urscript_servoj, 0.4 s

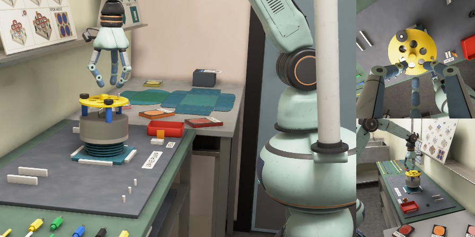R joints -16 19 90 -2 64 160, 487 140 224, 1 0 -100, -80 -60 -1, 38, tips 0 -27 147, 23 13 146, -23 13 147. Torso joints 286. Base. Camera 67 1431 465, 17 -95 -24, -98 -18 3
servoj([-0.2857, 0.3336, 1.5674, -0.0428, 1.1129, 2.7963])
rq_move(187)
set_thumb([0.000, -0.027, 0.147])
set_index([0.023, 0.013, 0.146])
set_middle([-0.023, 0.013, 0.147])
set_torso([0.286])
set_base([0.000, 0.000, 0.0000])

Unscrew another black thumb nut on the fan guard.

servoj([-0.3783, 0.3774, 1.5717, -0.0507, 1.0635, 2.9194])
rq_move(188)
set_middle([-0.023, 0.014, 0.147])
set_base([0.000, 0.000, 0.0001])
